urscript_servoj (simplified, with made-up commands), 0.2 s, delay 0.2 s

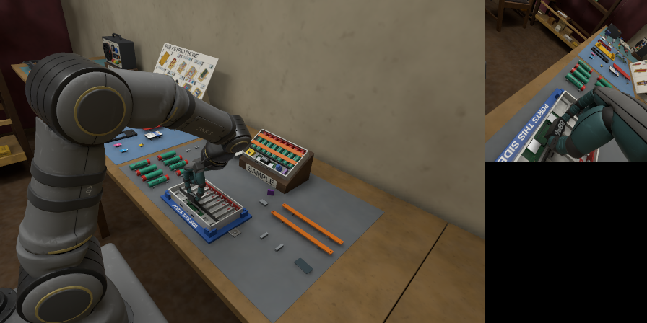R joints 14 10 21 114 33 65 -96, 371 129 59, -16 -8 -98, 0 100 -8, 15, tips 13 20 104, 12 58 105, 5 37 53. Torso joints 470. Base. Camera 52 -359 508, 60 61 -52, 73 -68 6
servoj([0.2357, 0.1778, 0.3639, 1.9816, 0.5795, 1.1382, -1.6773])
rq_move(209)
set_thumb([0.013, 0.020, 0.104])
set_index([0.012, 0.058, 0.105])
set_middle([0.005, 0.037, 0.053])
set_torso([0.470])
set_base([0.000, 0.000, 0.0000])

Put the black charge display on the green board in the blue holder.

servoj([0.2403, 0.2155, 0.3625, 2.0134, 0.5975, 1.0943, -1.7211])
rq_move(255)
set_thumb([0.014, 0.031, 0.102])
set_index([0.014, 0.048, 0.103])
set_base([0.000, 0.000, -0.0004])
